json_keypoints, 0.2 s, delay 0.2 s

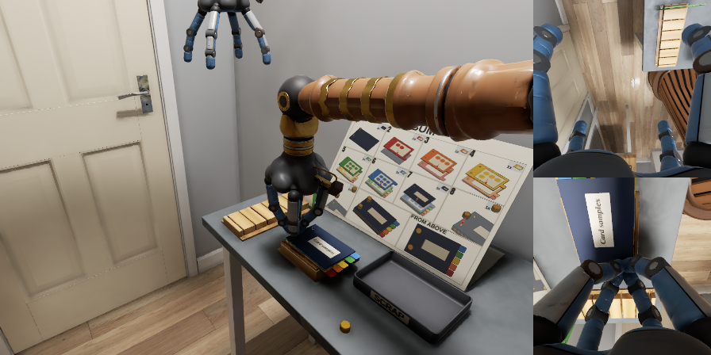R 532 221 75, 1 0 -100, -66 75 -1, 0, tips 0 -6 179, 10 1 178, 1 11 180, -9 3 180. L 588 582 392, 0 0 -100, 64 -77 0, 195, tips 0 110 179, 110 0 179, 0 -110 179, -110 0 179. Base. Camera 122 -224 496, 53 72 -45, 80 -60 0
{"right": {"points": [530.6, 221.2, 195.1, 538.4, 213.3, 75.2, 525.2, 228.2, 75.0], "thumb": [0.0, -6.1, 178.6], "index": [10.2, 1.3, 178.5], "middle": [0.8, 10.8, 179.7], "ring": [-9.5, 2.6, 180.5]}, "left": {"points": [588.8, 582.2, 512.0, 657.4, 499.5, 391.8, 519.0, 664.6, 392.2], "thumb": [0.0, 109.7, 178.8], "index": [109.8, 0.0, 178.8], "middle": [0.0, -109.8, 178.8], "ring": [-109.8, 0.0, 178.8]}, "base": [0.0, 0.0, 0.000]}

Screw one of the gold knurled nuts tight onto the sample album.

{"right": {"points": [529.1, 218.2, 175.1, 528.0, 207.7, 55.1, 529.8, 227.6, 55.0], "thumb": [0.0, 17.6, 162.1], "index": [-23.4, 0.0, 153.9], "middle": [-0.3, -24.2, 153.2], "ring": [30.1, 0.3, 154.0]}, "left": {"points": [589.6, 582.5, 511.8, 658.1, 499.8, 391.6, 519.8, 664.9, 392.0]}, "base": [0.0, -0.1, 0.000]}
